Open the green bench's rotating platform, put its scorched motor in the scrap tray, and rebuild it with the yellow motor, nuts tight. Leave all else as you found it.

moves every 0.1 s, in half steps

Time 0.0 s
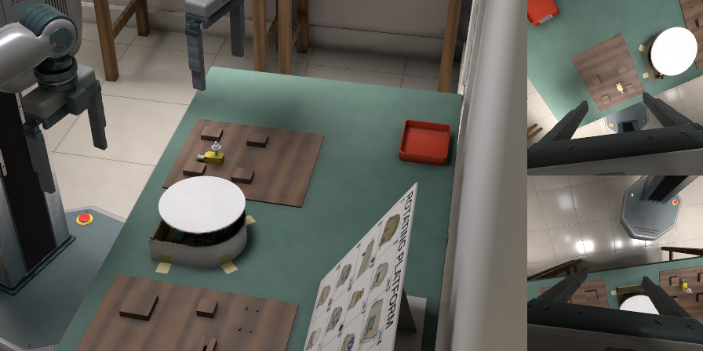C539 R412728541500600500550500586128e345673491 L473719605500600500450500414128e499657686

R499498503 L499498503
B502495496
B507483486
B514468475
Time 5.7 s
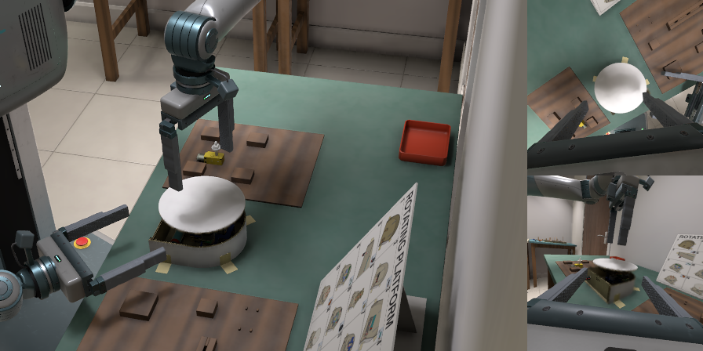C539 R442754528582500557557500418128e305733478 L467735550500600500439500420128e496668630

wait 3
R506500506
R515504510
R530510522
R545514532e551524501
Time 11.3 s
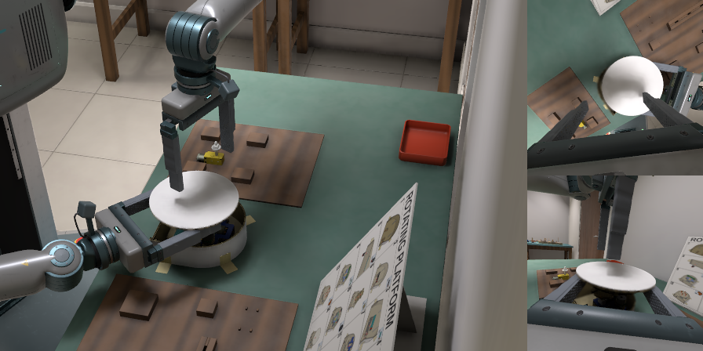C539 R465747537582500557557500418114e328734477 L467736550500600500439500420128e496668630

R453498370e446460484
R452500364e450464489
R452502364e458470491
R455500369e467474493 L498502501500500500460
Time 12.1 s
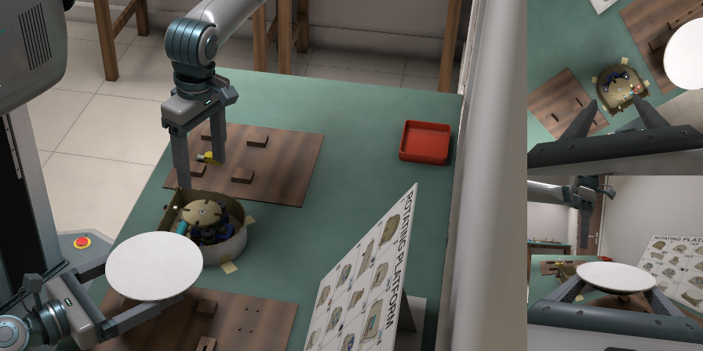C539 R452748497582500557557500418114e316724473 L467739549500600500439500420083e496670629

L495562482
L495558482
R499496503499500498497 L495544487
R499496503499500498497 L499526494
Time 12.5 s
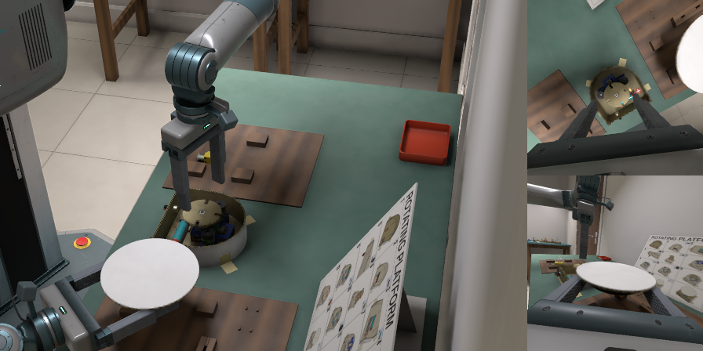C539 R451748495582500557557500418114e315724473 L466748545500600501439500420083e495675625

R500498504500500500497
R500498504500500500497
R499498503500500500497
R499498503500500500497
R499498503500500500497
R499498503500500500497
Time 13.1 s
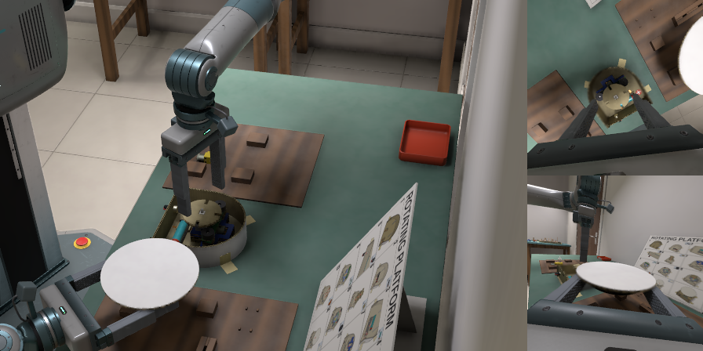C539 R451748495582500557557500418114e315724473 L466750545500600500439500420083e495676625

R499496503500500500497
R499496503500500500497
R499496503500500500497
R499498503500500500497
R499498503500500500497 L499500503
R499498503500500500497 L496508502
R499498503500500500497 L496518500
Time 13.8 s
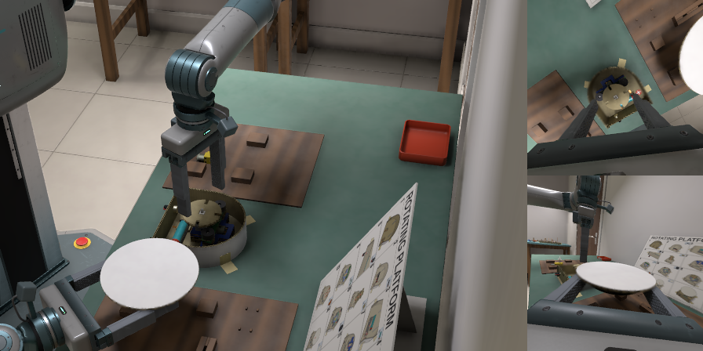C539 R451748495582500557557500418114e315724473 L466751545500600500439500420083e495676625

R499498503498500501497 L496534500
R499498503498500501497 L498546501e500526491
R499496503500500500497 L499542503e501520497
R500496504500500500497 L499530503
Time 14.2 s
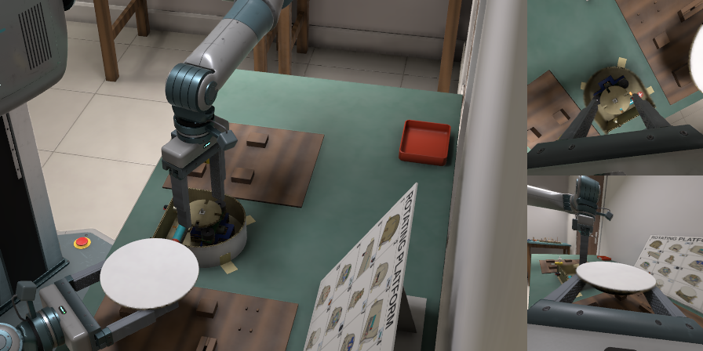C539 R451748495582500557557500418114e315724473 L466757545500600500439500420083e495680624

R500498504500500500497 L499514503497500499500
R499496503499500498497
R499498503499500498497
L499498503500500500497
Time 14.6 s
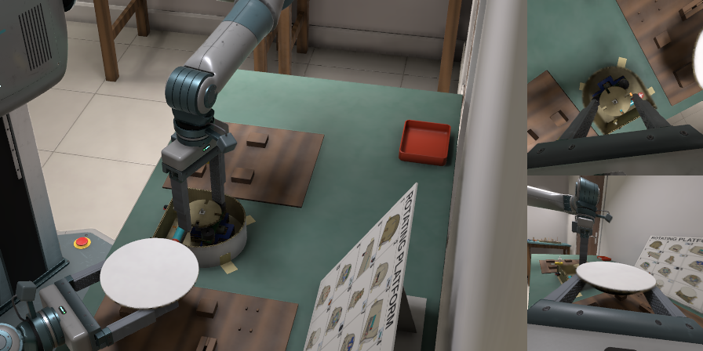C539 R451748495582500557557500418114e315724473 L465759545500600499439500420083e496680624

R501498502500500500497 L499498503500500500496
R501496502500500500497
R499496503500500500497 L499498503500500500497
R499496503500500500497
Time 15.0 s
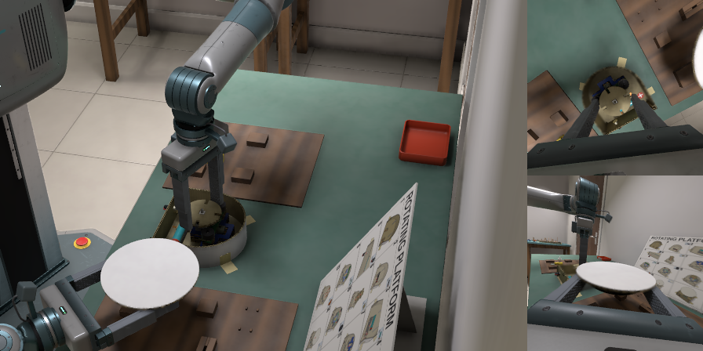C539 R451748495582500557557500418114e315724473 L465759545500600500439500420076e495680624

R499498503500500500497 L499498503500500500497
R499498503500500500497
R499498503500500500497 L499498503500500500497
R499498503500500500497
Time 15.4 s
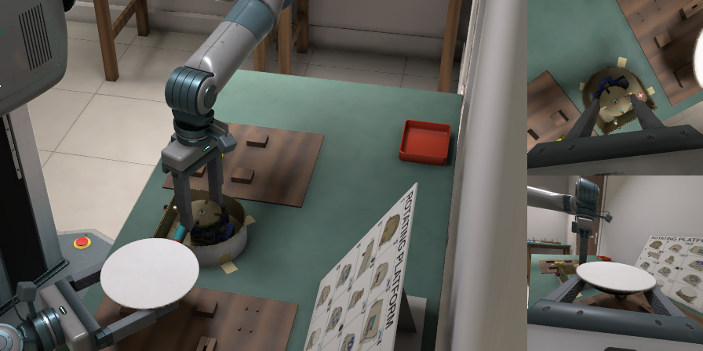C539 R451748495582500557557500418114e315724473 L465759545500600500439500420071e495680624

R499498503500500500497
R499498503500500500497
R499496503500500500497
R499496503498500501497
R499496503498500501497
R499498503500500500497
R500498504500500500497
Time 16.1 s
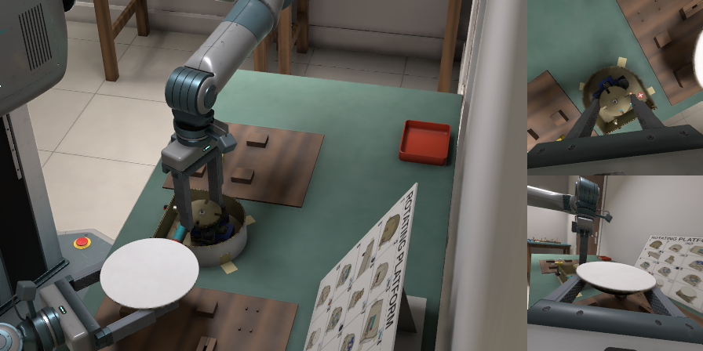C539 R451748495582500557557500418114e315724473 L465759545500600500439500420071e495680624

R500498504500500500497
R499498503500500500497 L501496502
R499498503500500500497 L501492502
R499498503500500500497 L504480503500502500500
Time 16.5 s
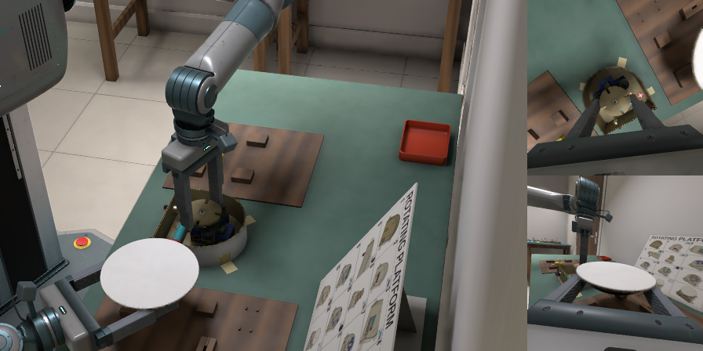C539 R451748495582500557557500418114e315724473 L466758545500600500439500420071e495680624

R499496503499500498497 L509462504500508500500
R499496503499500498497 L530454509500516500500
R499496503500500500497 L565458514500524500500
R501498502500500500497 L600470520500530500500
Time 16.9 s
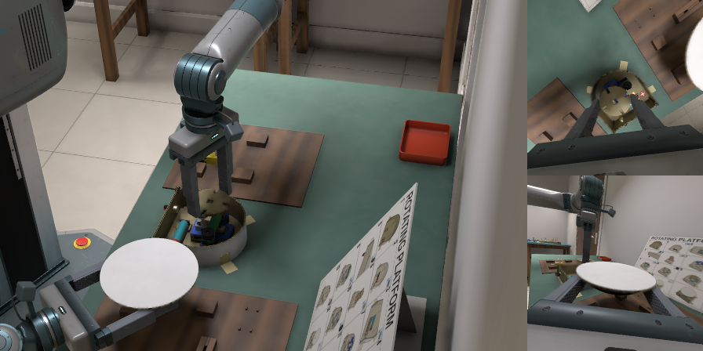C539 R451748495582500557557500418114e315724473 L471752546500600500432500426071e496677626

R502498504500500500497 L630484524500532500500
R502498504500500500497 L640494526500534500500
R499498503500500500497 L640504526499536498500
R498498501500500500497 L623520524499536498500
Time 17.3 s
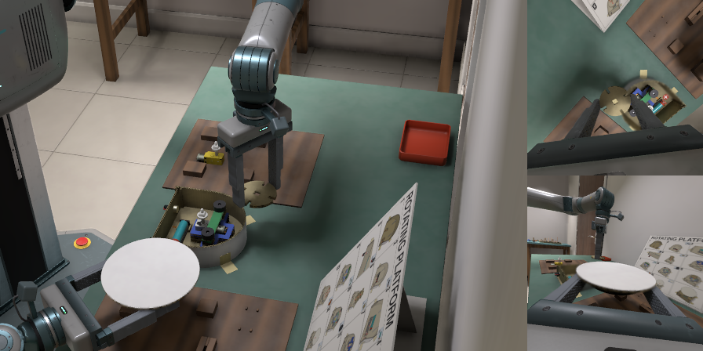C539 R451748495582500557557500418114e315724473 L494751549500600500419500441071e499679634

R498498501500500500497 L590546519499536498500
R499496503500500500497 L555572513499534498500
R499496503500500500497 L527594508499534498500
R499496503500500500497 L511596503499530498500
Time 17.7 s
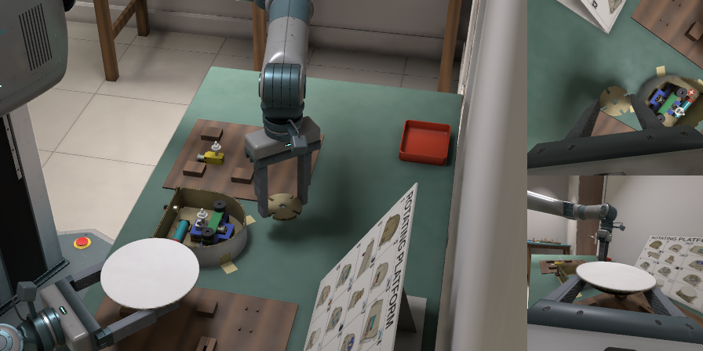C539 R451748495582500557557500418114e315724473 L503763551500600500409500458071e501686636

R499498503500500500497 L504584503499524498500
R499498503500500500497 L501562502499516498500e498530492
R499498503498500501497 L499538503
R499498503498500501497 L498518501
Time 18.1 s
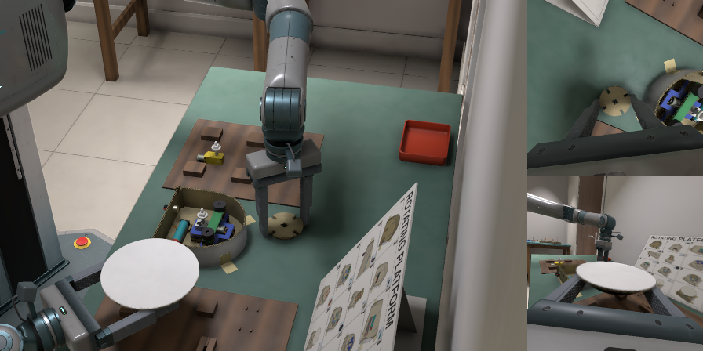C539 R451748495582500557557500418114e315725473 L503773551500600500406500466071e501692636

R499496503499500498497
R500496504500500500497 L499502503500500500512
R500498504500500500497
R499498503500500500497
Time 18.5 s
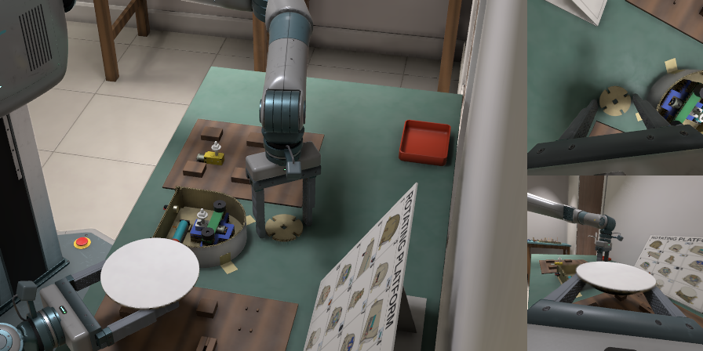C539 R451748495582500557557500418114e315724473 L503774551500600500406500466083e501692635

R499498503500500500497
R499498503500500500497
R499496503500500500497
R499496503500500500497
R499496503500500500497
R499498503500500500497
R499498503499500498497
R499498503499500498497
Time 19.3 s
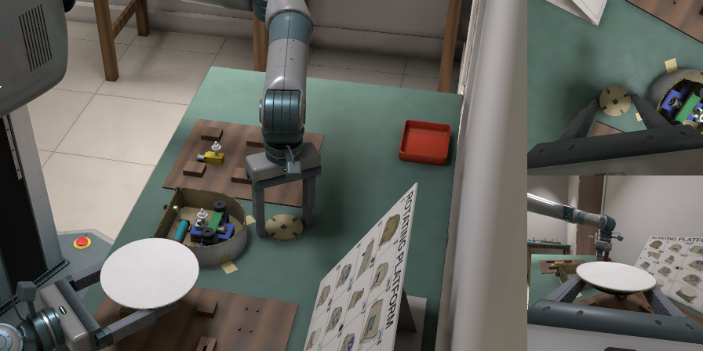C539 R451748495582500557557500418114e315725473 L503774551500600500406500466083e501692635

R499498503500500500497
R499498503500500500497
R499498503500500500497 L499496503
R499496503500500500497 L499486503500504500500
R499496503500500500497 L499470503500508500500
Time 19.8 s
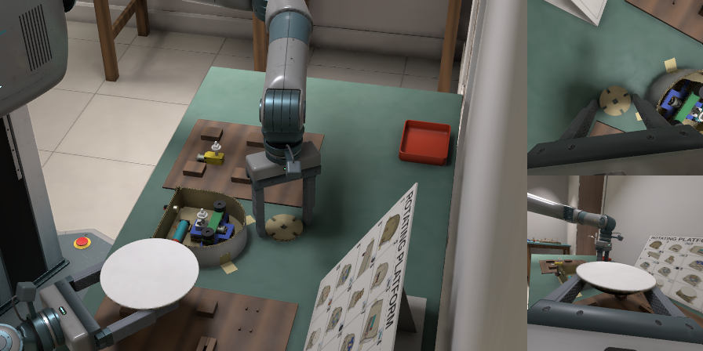C539 R451748495582500557557500418114e315725473 L503773551500600500406500467083e501692635

R500496504500500500497 L497440504500516500500
R499498503498500501497 L495412503500522500500
R499498503498500501497 L475398505500530500500
R499498503500500500497 L447402507500534500460
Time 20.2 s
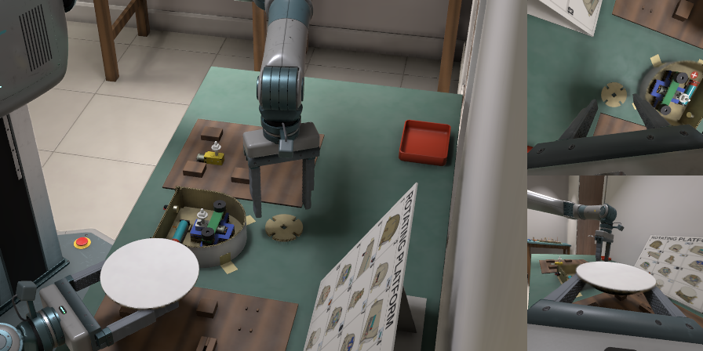C539 R451748495582500557557500418114e315724473 L501760551500600500402500479082e501686636

L406422511500536500460
R499498503500500500497 L375442514500534500466
R499496503500500500497 L364466514501532502500
R499496503500500500497 L373482513501528502500
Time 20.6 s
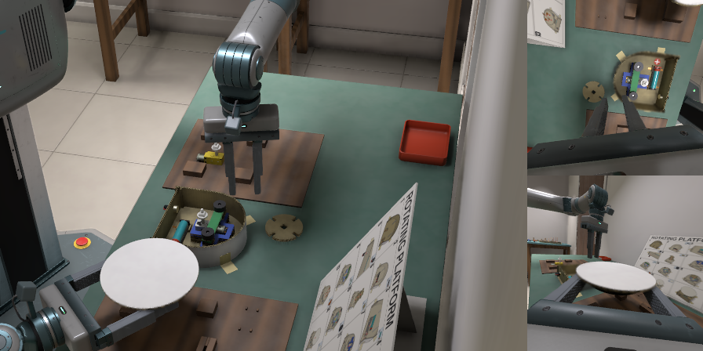C539 R451748495582500557557500418114e315725473 L483751552501600499400501498034e500679636

R501498502500500500497 L406500511501520502500
R501498502500500500497 L443510509501512502500
R502498504500500500497 L473512506
R500498504500500500497
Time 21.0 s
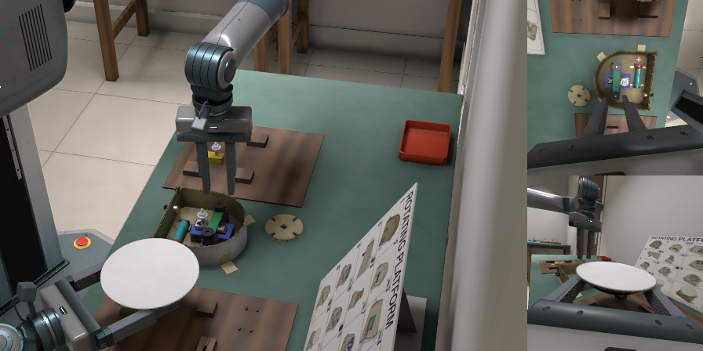C539 R451748495582500557557500418114e315725473 L473752553500600500400500505034e500680634

R499498503500500500497
R499498503497500499497
R499496503497500499497
R499496503500500500497
R499496503500500500497
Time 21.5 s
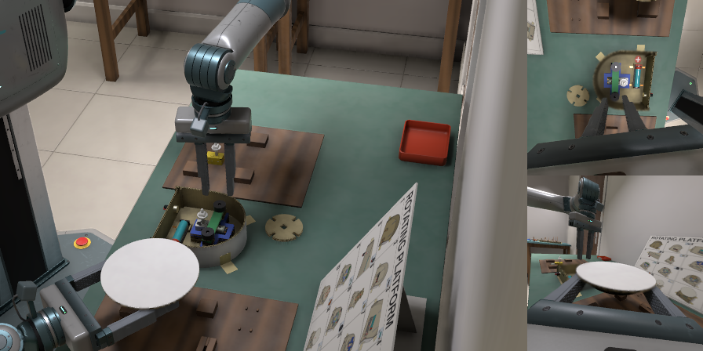C539 R451748495582500557557500418114e315725473 L473752553500600500400500505034e500680634

R499498503500500500497
R499498503500500500497
R499498503500500500497
R499498503500500500497 L501498502500504500500
R499498503500500500497 L501502502499510498500
R499498503500500500497 L501512502499516498500e500506496
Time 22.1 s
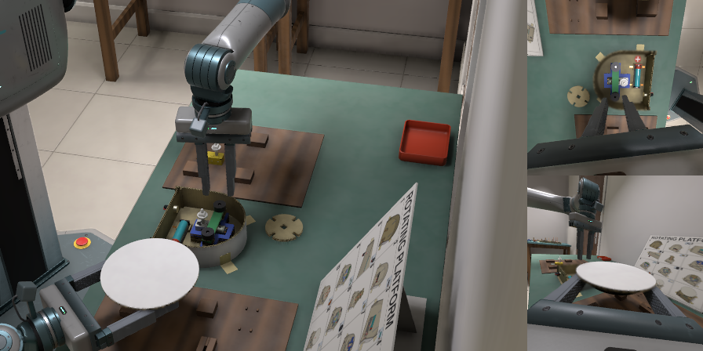C539 R451748495582500557557500418114e315725473 L473753553500600500400500508034e500680634

R499498503500500500497 L499528503500520500500e501514497
R499496503500500500497 L499540503500520500500
R499498503500500500497 L499548503
R501496502500500500497 L500542500
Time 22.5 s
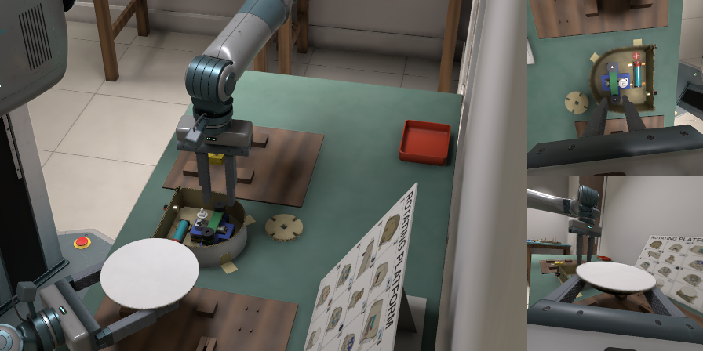C539 R451748495582500557557500418114e315725474 L473759553500600500402500518034e500683634

R499496503500500500497 L499530503
R499496503500500500497 L499516503
R499498503500500500497
R499498503500500500497 L499502503
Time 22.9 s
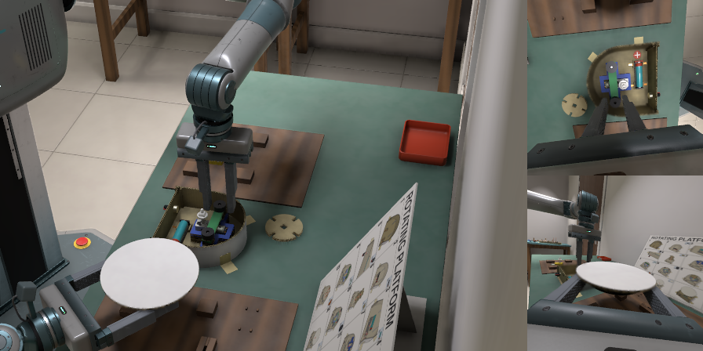C539 R451748495582500557557500418114e315725474 L473762553500600500402500518034e500685633

R499498503499500498497
R500498504497500499497 L499498503498500501466
R500498504498500501497 L499498503
R499496503500500500497
